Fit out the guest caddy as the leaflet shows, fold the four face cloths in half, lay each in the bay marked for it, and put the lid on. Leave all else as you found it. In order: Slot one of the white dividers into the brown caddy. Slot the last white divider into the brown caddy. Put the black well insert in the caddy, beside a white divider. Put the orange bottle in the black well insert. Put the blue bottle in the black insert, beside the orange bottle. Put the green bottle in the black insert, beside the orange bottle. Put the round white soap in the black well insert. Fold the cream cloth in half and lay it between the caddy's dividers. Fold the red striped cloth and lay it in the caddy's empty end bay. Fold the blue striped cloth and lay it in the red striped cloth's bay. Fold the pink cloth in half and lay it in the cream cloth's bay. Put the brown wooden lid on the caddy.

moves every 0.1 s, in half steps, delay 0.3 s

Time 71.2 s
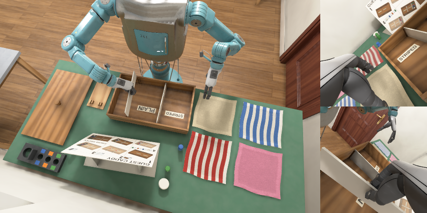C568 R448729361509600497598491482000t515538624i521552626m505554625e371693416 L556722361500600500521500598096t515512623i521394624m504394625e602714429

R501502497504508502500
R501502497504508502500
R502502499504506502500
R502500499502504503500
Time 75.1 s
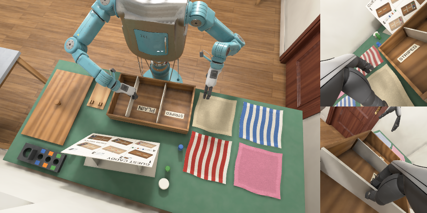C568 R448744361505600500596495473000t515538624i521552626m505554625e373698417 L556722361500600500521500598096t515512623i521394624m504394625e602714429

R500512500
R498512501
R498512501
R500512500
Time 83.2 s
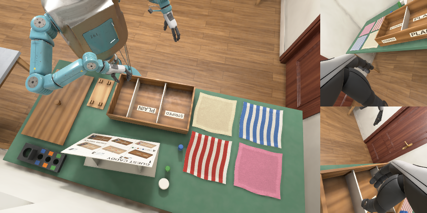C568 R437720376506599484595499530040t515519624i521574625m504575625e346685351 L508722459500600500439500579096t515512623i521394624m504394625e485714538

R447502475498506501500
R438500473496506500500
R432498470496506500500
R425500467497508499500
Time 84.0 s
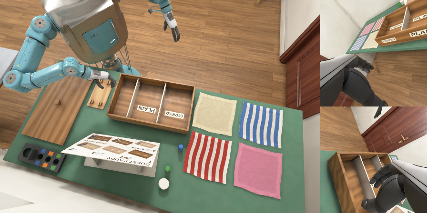C568 R414720365505598479598499522040t515519624i521574625m504575625e321682354 L508722459500600500439500579096t515512623i521394624m504394625e485714538

R420500465496508500500
R420500465496508500500
R420500465497508499500
R422500464497508499500
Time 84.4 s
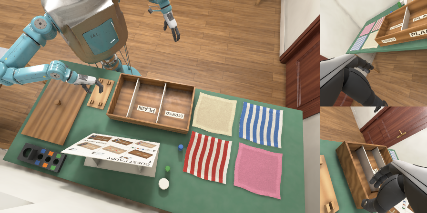C568 R397720358504597476599500517040t515519624i521574625m504575625e302677362 L508722459500600500439500579096t515512623i521394624m504394625e485714538

R422500464496508500500
R420502465496508500500
R420502465496508500500e461468560
R421500463496508500500
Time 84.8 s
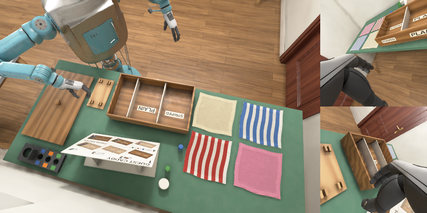C568 R381720351503596473599500511040t515519624i521574625m504575625e288668374 L508722459500600500439500579096t515512623i521394624m504394625e485714538

R421500463496508500500
R422504462497508502500
R426506460497508502500
R429508458497508499500
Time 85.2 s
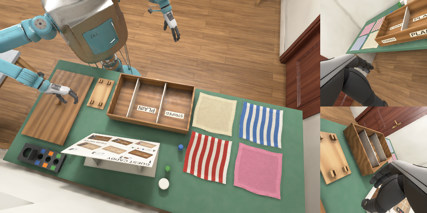C568 R364720343502595470600500505040t515519624i521574625m504575625e279661387 L508722459500600500439500579096t515512623i521394624m504394625e485714538

R430508455497508499500
R434510453496508500500
R435514452494510501500
R438516448494510501500
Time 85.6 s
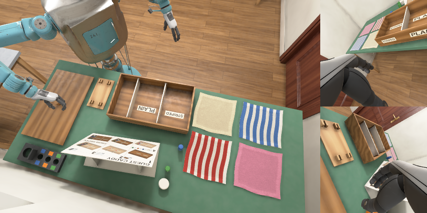C568 R349721334500595468600500500040t515519624i521574625m504575625e275658395 L508722459500600500439500579096t515512623i521394624m504394625e485714538

R440518444496510500500
R445522441497510502500
R447524440495510503500
R451524438494510501500
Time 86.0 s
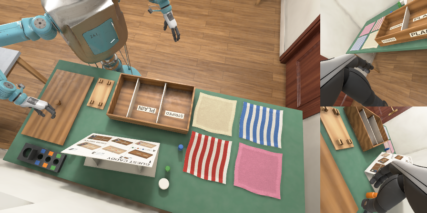C568 R335724324498593464600500493040t515519624i521574625m504575625e274659397 L508722459500600500439500579096t515512623i521394624m504394625e485714538

R451526436494510501500t500501500i500499500
R453528435494510501500m500499500
R455530434495510503500
R456528435495510503500
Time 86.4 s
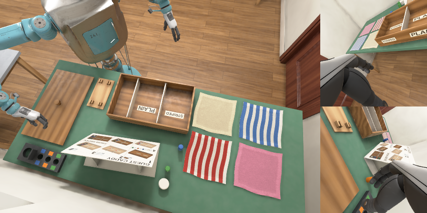C568 R325729311495592462599500486040t515519624i521574625m504575625e276662393 L508722459500600500439500579096t515512623i521394624m504394625e485714538

R460526438494510501500
R464524445496508500500
R468522452496508500500i500499500
R471520457497508502500i501500500
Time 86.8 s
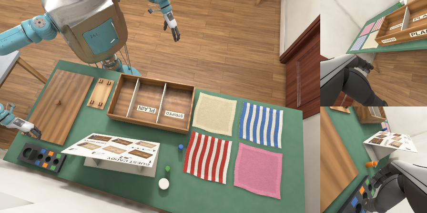C568 R315734297491591459598500480038t515520624i521573625m504574625e280666385 L508722459500600500439500579096t515512623i521394624m504394625e485714538

R475516464497506502500i501500500
R480514470497504502500i500501500
R484512477i499500500
R491506484498502501500
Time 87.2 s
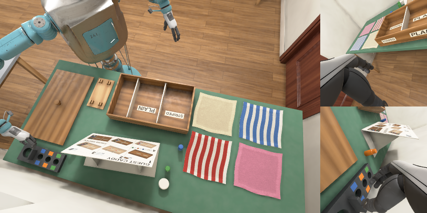C568 R309739287489590458597500474038t515520624i521573625m504574625e285670378 L508722459500600500439500579096t515512623i521394624m504394625e485714538

hold
R500500500
hold
hold
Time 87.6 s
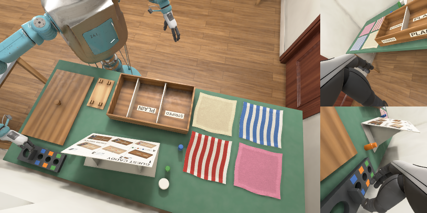C568 R306741283488589456596500473038t515520624i521573625m504574625e288672374 L508722459500600500439500579096t515512623i521394624m504394625e485714538

R499508498t500502500i500498500
R499518494t501506499i500495499m500498499
R499526491t500501500i500499500m500499500
R498532489t501507499i500495499m500497500
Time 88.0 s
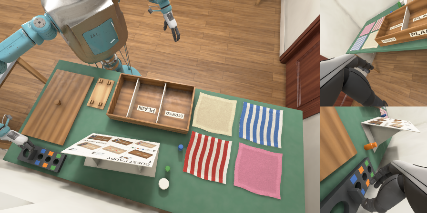C568 R306741283488589456596500473038t515520624i521573625m504574625e288672374 L508722459500600500439500579096t515512623i521394624m504394625e485714538

R499532491t500500501i500500501m500499501
R498530489t500502500i500498500
R498526489500502500500t500509498i500494499m500497499
R498524489t499500500i500499500m500499500
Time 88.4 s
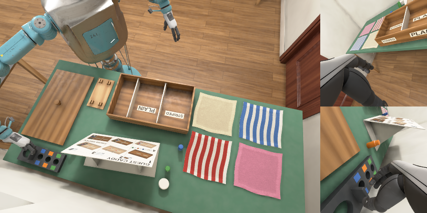C568 R306746281488589457596500473031t516525624i521569625m504572625e291674371 L508722459500600500439500579096t515512623i521394624m504394625e485714538

R497520488t500504499i500497499m500498499
R496520489t500496502i500502501m500499501
R498518492t500500501i500499500m500499500
R499516494t500505499i500496499m500498499
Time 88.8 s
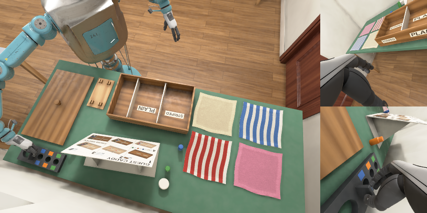C568 R305752279487589457596500472024t515529623i521566625m504570625e296678367 L508722459500600500439500579096t515512623i521394624m504394625e485714538

R498508497t500501500i500499500m500499500
Rt500498500i500502500m500499500
hold
R500500500
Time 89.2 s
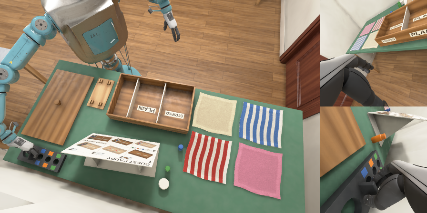C568 R305755277487589457596500472021t515530624i521564624m504568625e300682365 L508722459500600500439500579096t515512623i521394624m504394625e485714538

hold
Rt500504500i500497500m500496500
hold
Rm500496500
Rt500504500i500497500m500496500
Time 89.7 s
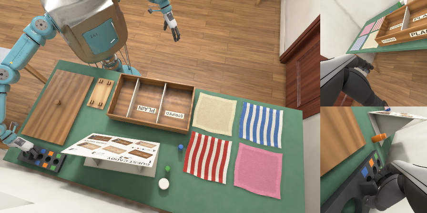C568 R305755277487589457596500472026t515527624i521567625m504568625e300683365 L508722459500600500439500579096t515512623i521394624m504394625e485714538

Ri500497500m500496500
Rt500503500m500496500
Rt500503500i500497500m500496500
Rt500503500i500497500m500496500
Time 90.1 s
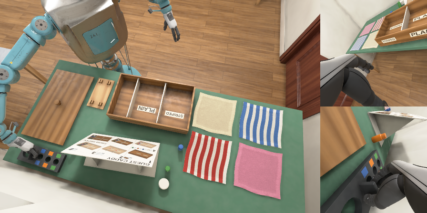C568 R305755277487589457596500472018t515531624i521564625m504563625e300683365 L508722459500600500439500579096t515512623i521394624m504394625e485714538

Rt500503500i500497500m500496500
Rt500499500i500496500m500495500
Rm500501500
Ri501496501m500501500
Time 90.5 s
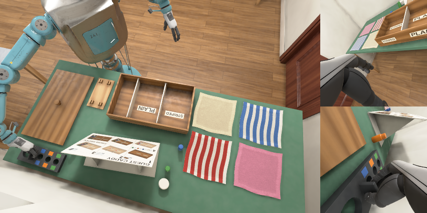C568 R305755277487589457596500472010t515534624i521560625m504558625e300683365 L508722459500600500439500579096t515512623i521394624m504394625e485714538

Ri500496500
Rt500506499i500498499m500497499
Rt501517494i499491495m500493497
Rt503526489i499485492m500490495
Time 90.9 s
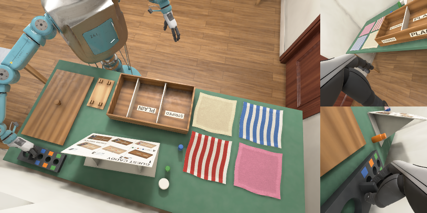C568 R305755277487589457596500472009t515533624i521557626m504558626e300682365 L508722459500600500439500579096t515512623i521394624m504394625e485714538

Rt503527488i499482492m500490495
Rm501490495
hold
hold
R500496500
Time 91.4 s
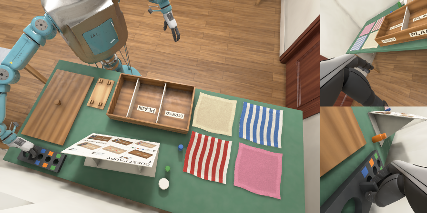C568 R305755277487589457596500472004t516537623i522556625m504556625e300683365 L508722459500600500439500579096t515512623i521394624m504394625e485714538

R500490500
R501484502
R499478503
R499472503e480488514
R500468504
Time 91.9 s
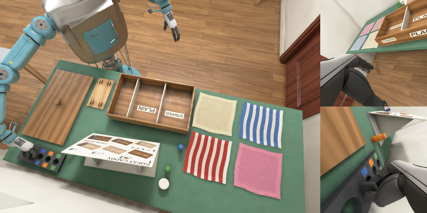C568 R305755277487589457596500472004t516537624i523555625m505556625e300682365 L508722459500600500439500579096t515512623i521394624m504394625e485714538

R501466506
R503460510
R505456516m499488494
R504450519
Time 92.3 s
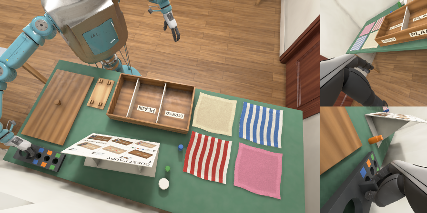C568 R305750278487589457596500472004t516537623i523556625m505557625e296679367 L508722459500600500439500579096t515512623i521394624m504394625e485714538

R504448519
R506448518
R507448519
R504450519
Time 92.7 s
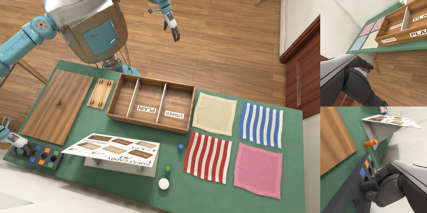C568 R305741281487589457596501472004t515538623i523556625m504558626e290673372 L508722459500600500439500579096t515512623i521394624m504394625e485714538

R502458515
R503470512
R503484505
R501494502t505524489i497482491m502487493
